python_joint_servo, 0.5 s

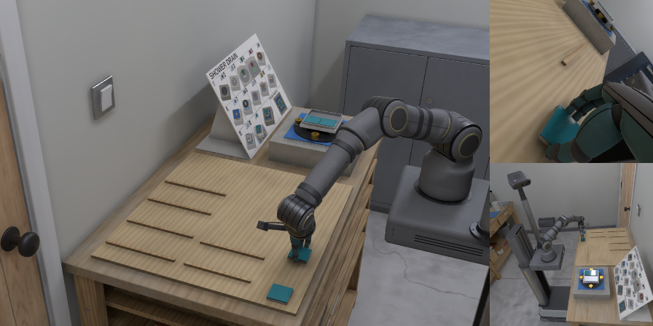R joints -46 59 18 65 -33 94 160, 357 323 28, 0 -2 -100, -2 -100 2, 44, tips 13 9 105, 18 65 105, 3 66 106. Torso joints 584. Base. Camera 79 1462 947, 30 -81 -50, -93 -36 2
arm.servo_j([-0.801, 1.036, 0.322, 1.139, -0.578, 1.638, 2.798])
arm.gripper.move(0.044)
arm.move_thumb(0.013, 0.009, 0.105)
arm.move_index(0.018, 0.065, 0.105)
arm.move_middle(0.003, 0.066, 0.106)
torso.move(0.584)
base.move(0.000, 0.000, 0.000)

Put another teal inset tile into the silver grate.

arm.servo_j([-0.799, 1.002, 0.323, 1.145, -0.571, 1.662, 2.786])
arm.gripper.move(0.030)
arm.move_thumb(0.013, 0.015, 0.104)
arm.move_index(0.018, 0.061, 0.104)
arm.move_middle(0.003, 0.063, 0.105)
